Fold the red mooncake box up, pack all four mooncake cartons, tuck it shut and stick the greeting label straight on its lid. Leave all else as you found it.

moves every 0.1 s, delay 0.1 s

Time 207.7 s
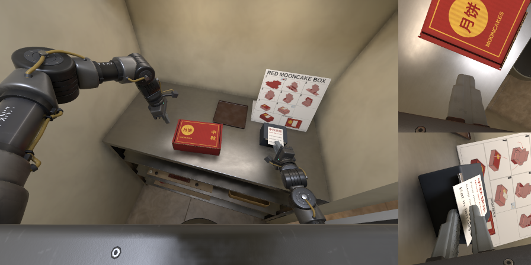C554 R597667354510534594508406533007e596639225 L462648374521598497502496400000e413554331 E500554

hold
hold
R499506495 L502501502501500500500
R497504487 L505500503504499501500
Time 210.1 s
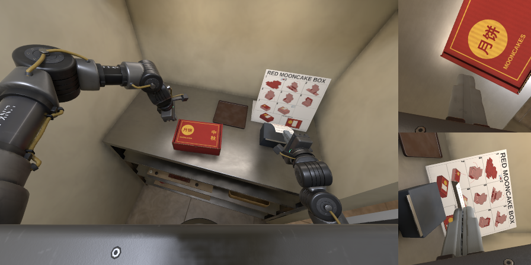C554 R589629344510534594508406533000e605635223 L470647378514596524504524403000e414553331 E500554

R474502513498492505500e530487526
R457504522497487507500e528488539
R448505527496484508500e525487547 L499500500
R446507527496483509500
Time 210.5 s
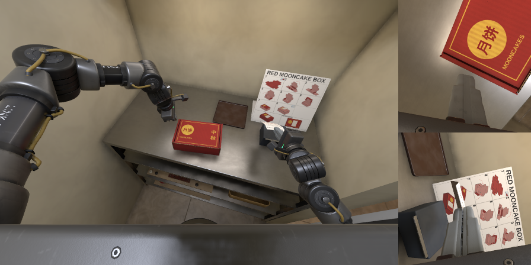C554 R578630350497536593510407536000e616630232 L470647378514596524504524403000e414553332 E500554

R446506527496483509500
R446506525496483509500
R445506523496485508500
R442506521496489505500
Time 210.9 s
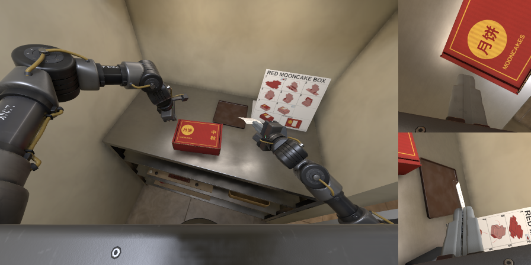C554 R558633360474538589512410542000e620627250 L470647378514596524504524403000e414553331 E500554

R441506517496494502500
R440505514497499499500
R443505509497504496500
R447504505498508494500
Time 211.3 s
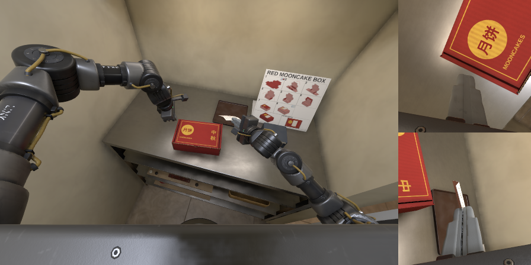C554 R536635367468542585511413547000e607632263 L470647378514596524504524403000e414553331 E500554

R454504502498509493500e417521507
R459504500498510493500
R463504500498510493500
R457506500498512491500
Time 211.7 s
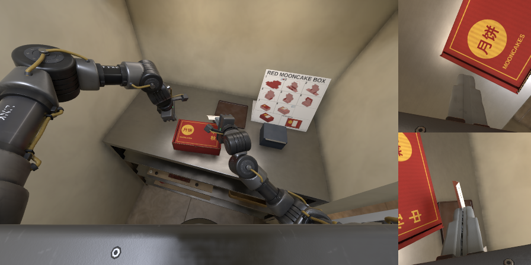C554 R519636368481546587509413548000e578640267 L470647378514596524504524403000e414553331 E500554

R454507500498513490500
R466504499498510492500e437486517
R485501498e470492509
R499500499e493497505
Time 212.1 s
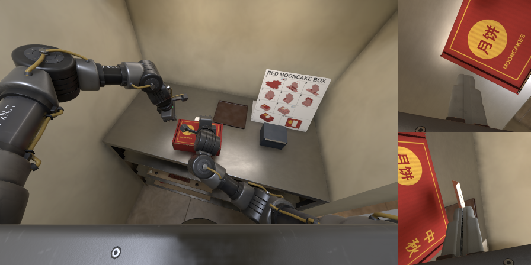C554 R505638368498549587507413549000e550637275 L471648378514596524505524403000e415553331 E500554

hold
hold
R500508500 L512502499
R498515500500501500500 L522504499
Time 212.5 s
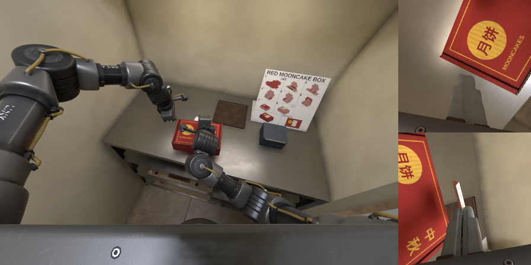C554 R504638368498549587507413549000e547636276 L470647378514596524504524403000e413553331 E500554

R498521500 L532505498
R500520500 L533504499
R501521498 L531504498
R499521495 L525504498
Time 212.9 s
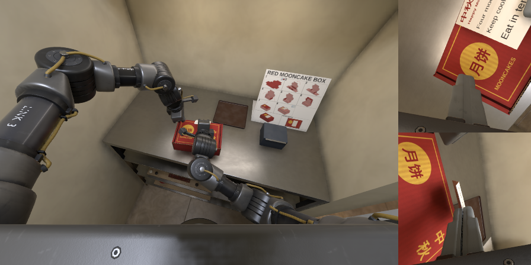C554 R504646368499550587507413549000e549637274 L482649377514596524504524403000e423555333 E500554

R497521490 L515502498
R496521487 L507501499
R497519487 L507503500
R499517489 L514507500
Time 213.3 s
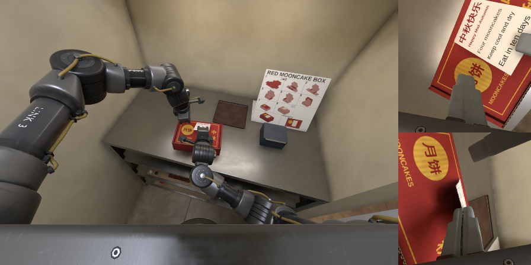C554 R503654364499549587507413549000e551639269 L488650377514596524504524403000e429557333 E500554

R500514491 L521510499
R500511493 L524512499
R499510494 L525512499e527509499
R499510494 L524512499e527507498
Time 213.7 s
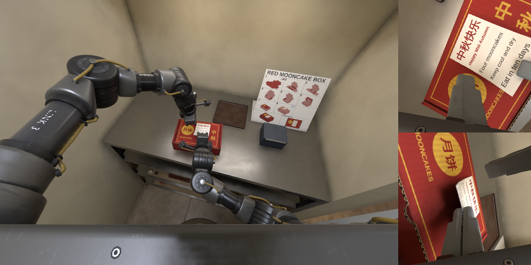C554 R502659361499549587507413549000e552640265 L495654377514596524504524403000e435560333 E500554

R499510494 L523512498
R499509495 L522511499
R499506496 L516507499
R500503498
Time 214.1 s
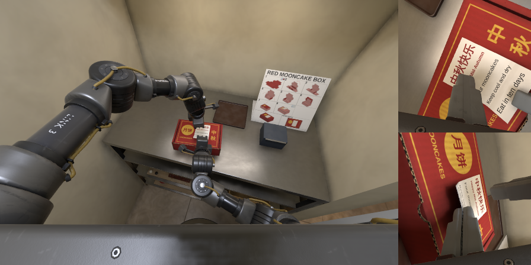C554 R502662359499549587507413549000e552641263 L504658376514596524504524403000e446563332 E500554

hold
L499500500
hold
hold
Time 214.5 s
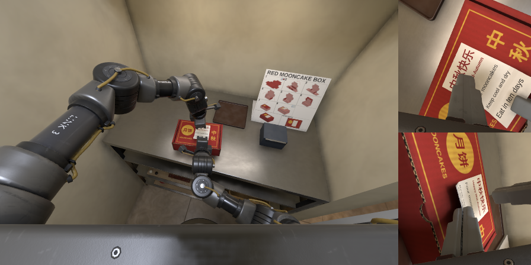C554 R502663359499549587507413549000e553641263 L505659376514596524504524403000e448564332 E500554

L501512500
L501523500
L500523500
L500513501
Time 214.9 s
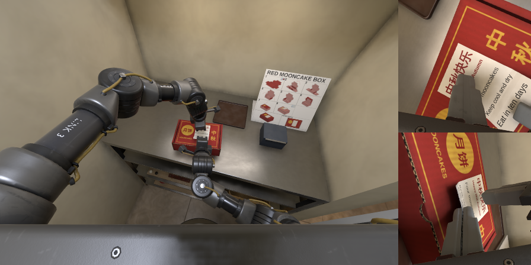C554 R502663359499549587507413549000e553641263 L505663376514596524504523403000e449567331 E500554

L500507500
L500506499
L500506499
hold
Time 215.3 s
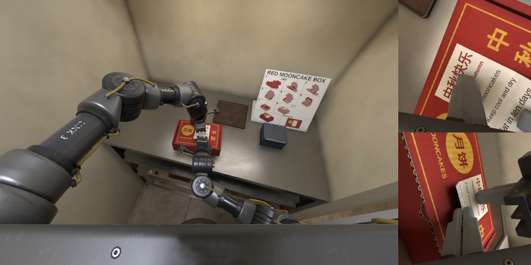C554 R502663359499549587507413549000e553641263 L505666377514596524505524403000e450570331 E500554

hold
R500499500500500500514
R500497500
R500496500
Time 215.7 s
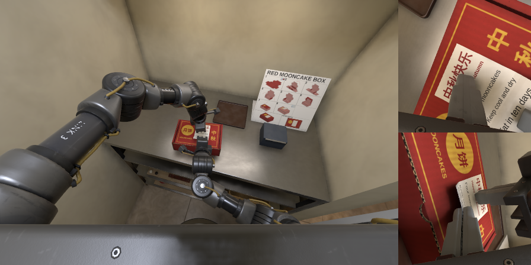C554 R502663359499549587507413549000e553641263 L505666377514596524505524403000e450570331 E500554

R500495497
R501494487
R505491476 L500505500
R520486476
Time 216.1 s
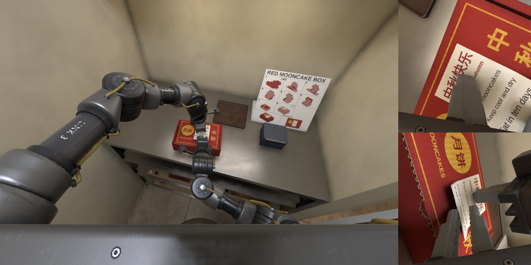C554 R502661356499549587507413549014e553641262 L505666377514596524505524403000e450570331 E500554

R536481482e521506479
R548477488e522506473
R549477490e519505471
R534484494
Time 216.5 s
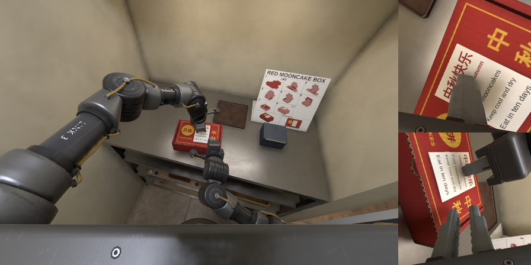C554 R516653349499549587507413549014e559644254 L505666377514596524505524403000e450570331 E500554

hold
hold
R500501502
hold
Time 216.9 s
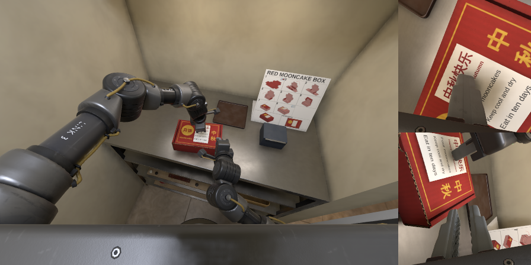C554 R522651348499549587507413549014e563645250 L505666377514596524505524403000e450570331 E500554

hold
hold
R501501502
hold
hold
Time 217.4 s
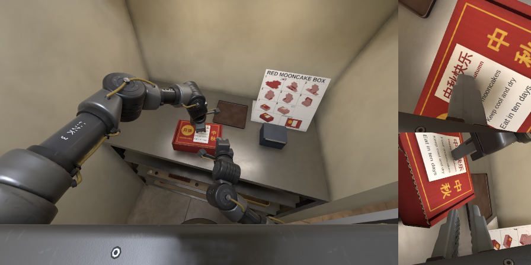C554 R522651348499549587507413549014e563645250 L505666377514596524505524403000e450570331 E500554

hold
L499495493
L498488485
L496492477
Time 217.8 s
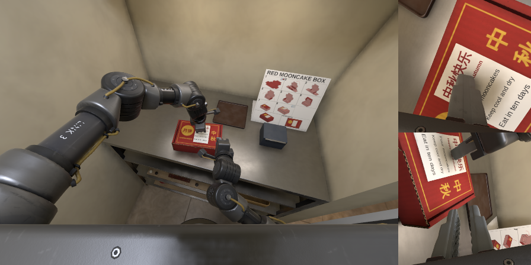C554 R522651348499549587507413549014e563645249 L505665375514596524504524403000e449570330 E500554

L496501475
L496508481
L499506492
L500504500
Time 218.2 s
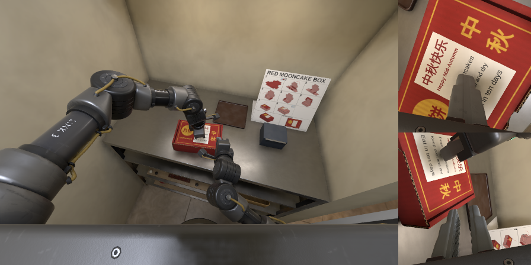C554 R522651348499549587507413549014e563645250 L504665368514596524505524403000e444569332 E500554

L501504500
L500504499
L500504499
L499505499
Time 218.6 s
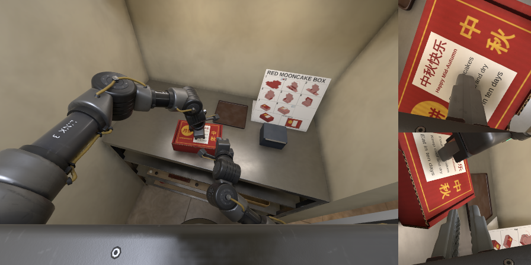C554 R522651348499549587507413549014e563645249 L504667367514596524505524403000e443570331 E500554

L499504498
L498496493e497493502
L497488485
L496491478
